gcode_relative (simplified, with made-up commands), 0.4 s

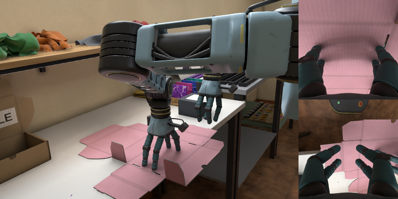R 392 -142 83, 0 19 -98, -1 98 19, 33, tips 19 -24 131, 19 25 131, -19 25 131, -19 -25 132. L 450 60 14, 1 0 -100, -1 100 0, 112, tips 18 67 131, 19 -66 131, -19 -66 131, -19 67 131. Base. Camera 8 653 428, 60 -74 -30, -79 -62 -5

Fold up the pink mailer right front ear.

T1 G91 G1 X-16.8 Y-5.5 Z-5.3 A11.3 B0.1 C0.0 S29.3
T1 M100 (thumb) 0.0 -0.4 0.3
T1 M100 (index) 0.0 1.2 0.7
T1 M100 (middle) 0.0 1.9 0.8
T1 M100 (ring) 0.0 -1.3 0.7
